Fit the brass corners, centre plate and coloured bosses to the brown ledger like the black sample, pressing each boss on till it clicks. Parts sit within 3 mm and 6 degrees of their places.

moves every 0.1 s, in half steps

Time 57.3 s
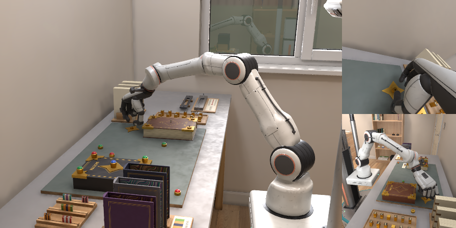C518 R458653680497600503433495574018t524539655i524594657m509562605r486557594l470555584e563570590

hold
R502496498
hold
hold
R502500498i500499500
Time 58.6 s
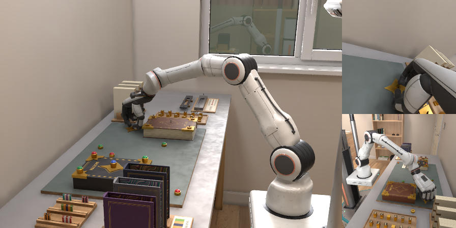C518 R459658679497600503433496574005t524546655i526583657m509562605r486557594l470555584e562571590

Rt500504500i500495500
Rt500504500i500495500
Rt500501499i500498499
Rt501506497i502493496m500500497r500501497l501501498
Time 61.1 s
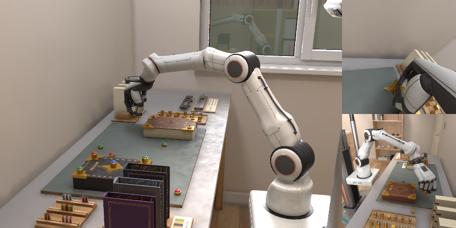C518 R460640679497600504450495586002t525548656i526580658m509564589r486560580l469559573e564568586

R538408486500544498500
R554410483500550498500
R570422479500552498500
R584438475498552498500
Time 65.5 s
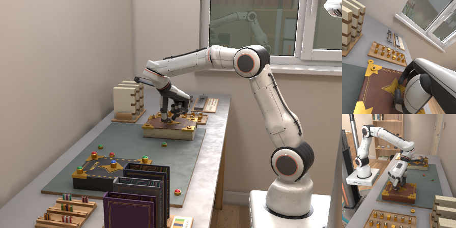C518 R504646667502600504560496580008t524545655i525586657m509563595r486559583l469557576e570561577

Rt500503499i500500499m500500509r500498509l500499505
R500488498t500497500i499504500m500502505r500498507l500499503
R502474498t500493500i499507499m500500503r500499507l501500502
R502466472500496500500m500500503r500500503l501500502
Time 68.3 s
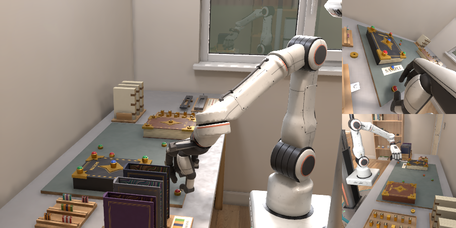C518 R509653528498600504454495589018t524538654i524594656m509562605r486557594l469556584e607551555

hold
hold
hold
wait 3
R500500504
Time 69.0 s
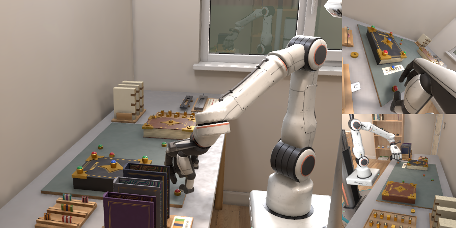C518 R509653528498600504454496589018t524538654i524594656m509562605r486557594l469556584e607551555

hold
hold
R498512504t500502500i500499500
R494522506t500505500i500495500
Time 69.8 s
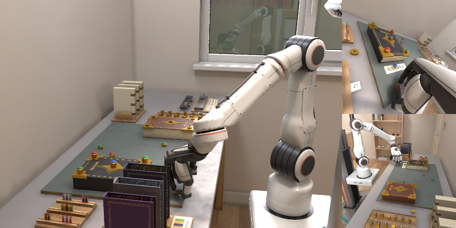C518 R508658529498600504454496589009t524544654i525587657m509562605r486557594l469556584e605551553

Rt500497500i501495500
Rt500496500i501495500
Ri501495500
Ri500495500
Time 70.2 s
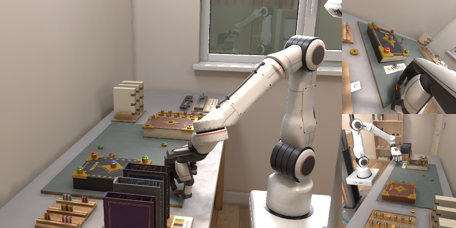C518 R508658529498600504454496589010t524541654i526582657m509562605r486557594l469556584e605551553

Ri500495500
Ri500495500
Ri501495500
Rt500506500i500498499
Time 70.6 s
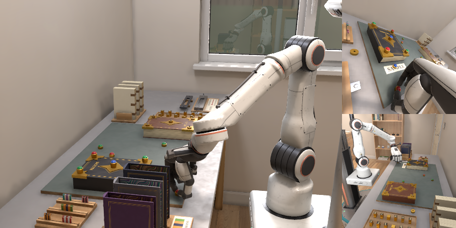C518 R508658529498600504454496589008t524540655i526577657m509562605r486557594l469556584e605551553

Rt501508499i501498498m500500498r500500498l501500498
Rt501509498i501497498m500500497r500500497l501500497
R500498502i501495498m500500496r500501496
R500496502l500500498
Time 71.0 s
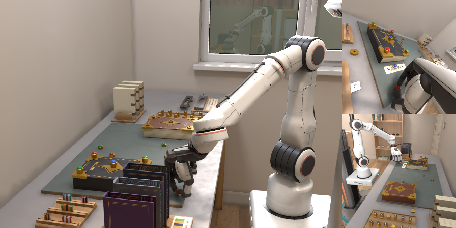C518 R508658529498600504454496589005t524544655i526579658m509562601r486558590l470556582e605551553

hold
hold
Ri501493496m500500498r500500498l500501499
hold
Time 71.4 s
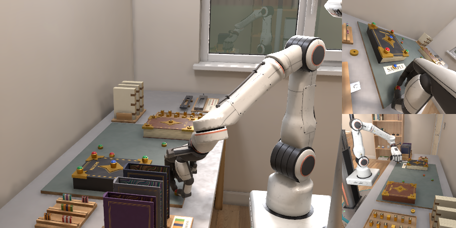C518 R508658529498600504454496589005t524543655i526578657m509562600r486558588l469557580e605551553

R502498500t500508497i501492496m500500497r499500498l501501498
R502492500t501509497m500500497r499501497l501500498
R500484502m500500496r500501496l501501497
R500474508500504500500m500500496r500501496l500501497
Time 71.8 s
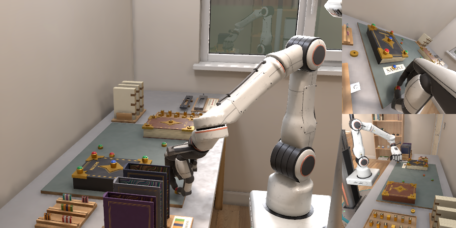C518 R508656529498600504455496589005t524544655i526578658m510562595r486559585l470558577e605551554

R502464516500508500500m500500496r500501496l500501497
R506458532500512500500m500500496r500501496l500501497
R508458550500516500500
R509462572500522500500t501510496i502490494m500501497r499502498l500501498
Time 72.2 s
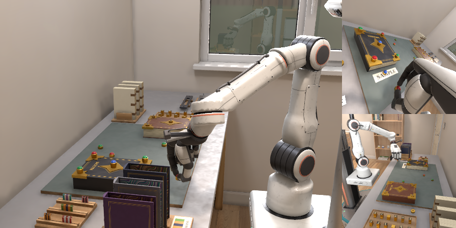C518 R509647537498600503464496593005t524544655i526578658m510562591r486560581l469559574e610551556

R513468590502528500500t501512495i502489493m500502498r499502498
R515472606502532500500t501513495i502487493l500500499
R515476618502536500500t502514494i503487492
R517482626502540498500t502515494i503486492
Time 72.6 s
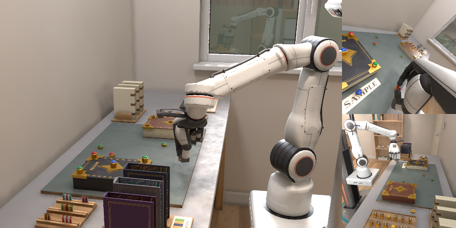C518 R512641561499600503489497599006t524544655i526578658m510564589r485561579l468559573e616552558

R517486628504542498500m500500501r500500501
R517490628504542500500t501516493i502485491
R517492626504542500500
R517494628504542498500t501517492i503484490r500500499
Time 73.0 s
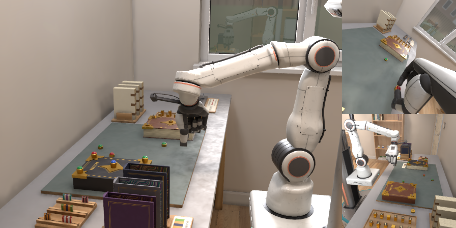C518 R516639588500600502520498598006t524544655i526578658m510564590r486561580l468559573e616551554

R515496628504542498500
R517496630506544498500
R517498628506542498500
R517500628504540500500t502517492m500500499
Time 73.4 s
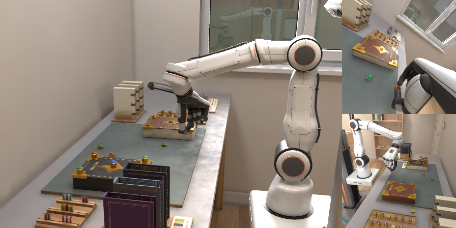C518 R520638616502600502550497587006t524544655i526578658m510564590r486561580l468559572e604551553

R517502628504538500500
R517502626504536498500
R515502618504532498500
R513504596504524500500
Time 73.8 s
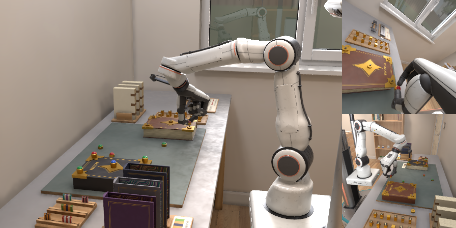C518 R523638642503600501570497571006t524544655i526578658m510564589r486561580l468559572e590552561

R509506568504516500500
R506508536504510500500
R502512512
Rt502515493i503486492r500501499
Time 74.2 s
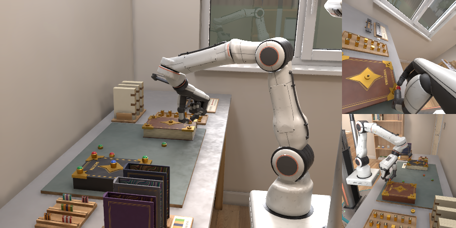C518 R524641649503600502574497567006t524544655i526578658m510564589r486561580l468559572e585554566

Rt501511495i502490494m500500499l501501499
Rt501509496i501492495
hold
hold
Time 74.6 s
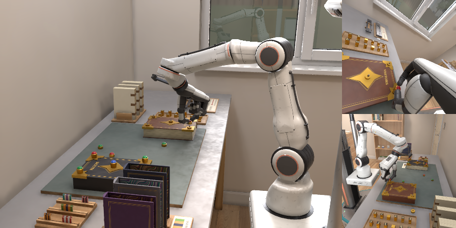C518 R524641649503600503574496567006t524544655i526578657m510564588r486562579l469560571e585554566

hold
hold
R502500498
hold
R502498498
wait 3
R502500498
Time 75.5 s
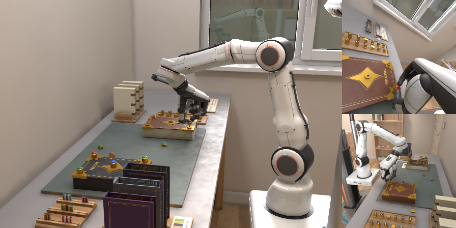C518 R525641649503600503574496567006t524544655i526578657m510564588r486562579l469560571e586554566

R504500496
R502500496
R502502498
R502506500
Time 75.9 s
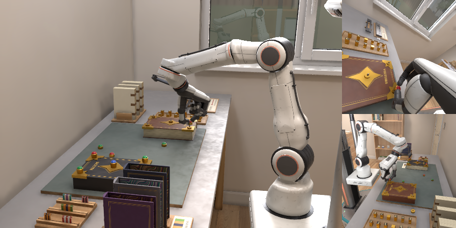C518 R525641648503600503574496567006t524544655i526578657m510564588r486562579l469560571e586553565

R502506500
R500508498
R500510498
R502510498i502491496m499500501l500499501
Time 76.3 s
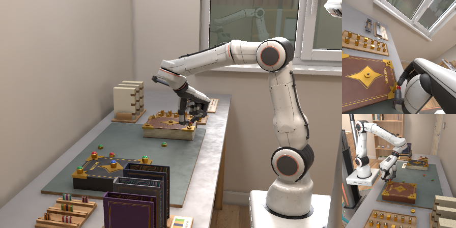C518 R525642648503600503574496567006t524544655i526579657m510564588r486562579l469560571e586554565

R502498500t502511496i502488495
hold
Rl501500500
Rt501512495
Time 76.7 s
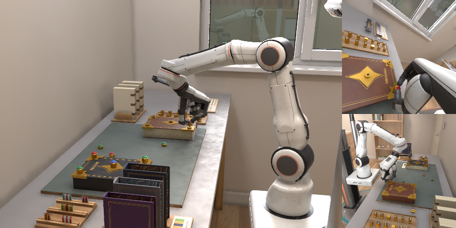C518 R525642648503600503574496567006t524544655i526578658m509564589r486562579l468559572e586554565

hold
hold
R500502498t501509497i502492495m500500499
R502506498
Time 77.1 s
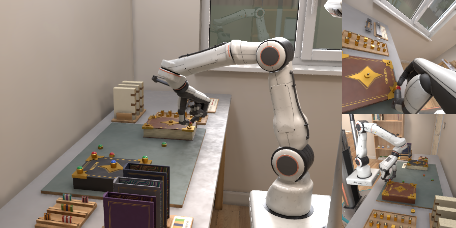C518 R525642648503600503574496567006t524544655i526578658m509564589r486562579l469559572e586554565

R502510498t501510496i502490494
R502508500t501510496i501491495
Rt501509496i501492496m500500501
Rt501511496i502491496
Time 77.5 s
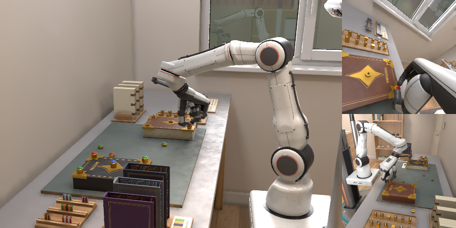C518 R525644648503600503574496567006t525543655i526578657m509564588r486562579l469559572e585554566

Rt501512495i502490495
R502500500t501516493i503486492r500500501
R502504500t502523489i504480487m500500501l501500501
R502510500t503529486i505475483
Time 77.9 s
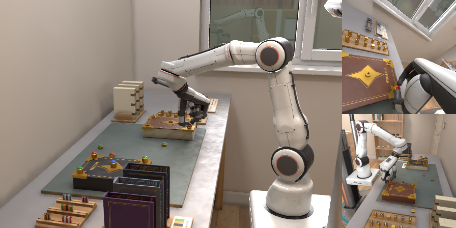C518 R525644648503600503574496567006t524544655i527578658m509564589r486561580l469559572e585554566

R502514500
R502518500t504529485r499500499
R502520500500500498500m500500499
R502526500t504529486l500500499
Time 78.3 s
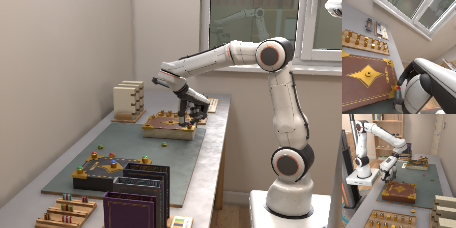C518 R525644648502600503574496567006t524544655i526578657m509564590r485561580l469559573e585554566

R502530500
R502534500
R502500500
R502500500498500498500
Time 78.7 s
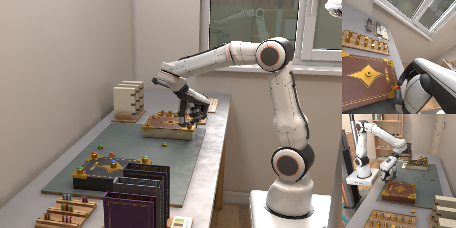C518 R525644648503600503574496567006t524544655i526578658m509564589r485561579l468559572e585554566

R502502500
hold
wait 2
R504502500t502515494i503486492
R504500500t500499500i500499500
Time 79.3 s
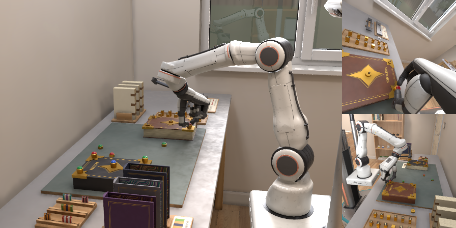C518 R525644648503600503574496567006t524544655i527578658m509564589r485561579l468559572e585554566

Ri500501500
R502500500t499498500i499502500
Rt499498500i499504500
Rt500497500i499504500
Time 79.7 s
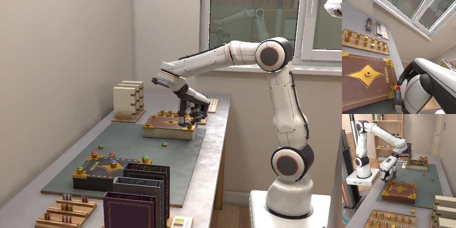C518 R525644648503600503574496567009t524542655i526581658m509564589r485561579l468559572e585554566

Rt500494500i499510499m500499506r500498505l501498505
Rt500497500i499508499m500499508
Rt500501500m500499508r500497510l501497508
R500494500t500501500i499503500m500500509r500499506l501499505
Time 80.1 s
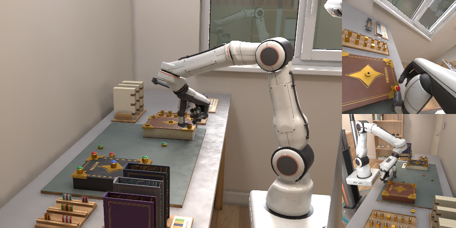C518 R525644648503600503574496567016t524539655i525590657m509562597r486558587l469556579e585554566

R500482500t500498500i499505500m500500508r500500505l501500504
R498472488500498500500t500499499m500499505r500500503l501500502
R490470462500494500500m500500503r500500503l501500502
R481474434500490500500m500500502l500500502
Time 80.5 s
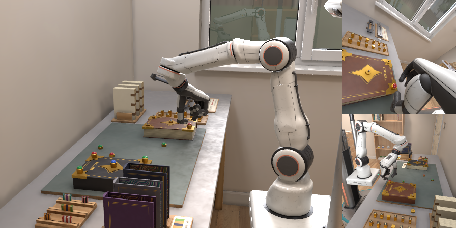C518 R523638643503600503572496570019t524538654i524594657m509562604r486558592l470556583e587553564

R471482408500486500500r500499502l500500502
R465492392500482500500i500500499
R465498386498480500500l501499501
R465500386498480500500r500500501
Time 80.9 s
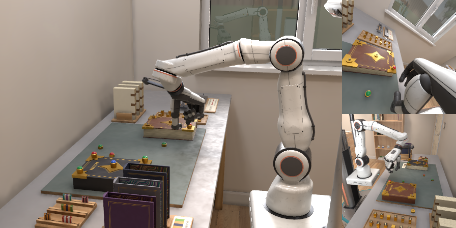C518 R515637619502600505562495579019t524538654i524595656m509562605r486557593l469555584e593552557

R463502386498480500500
R463504386496478500500
R463504386496478500500
R465504386496478500500
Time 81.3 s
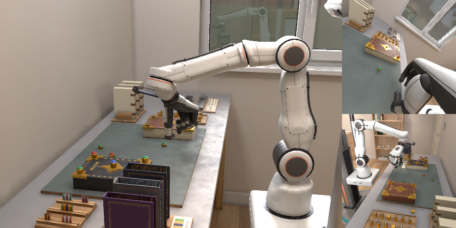C518 R507637594502600505548494588019t524538654i524595656m509562605r486557594l470555585e595551554

R465506388496476500500
R465508388496478502500
R463512386496478502500
R463516388496478500500
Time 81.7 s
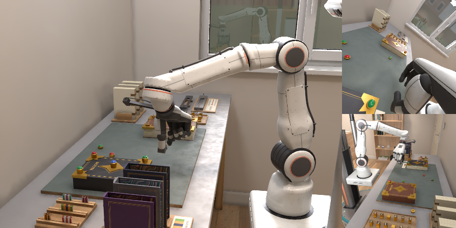C518 R499639569502600506532494594019t524538654i524595656m509562605r486557594l470555585e591552551

R463520390496478500500
R465526392496480500500
R467534398496482502500
R473542416496484502500
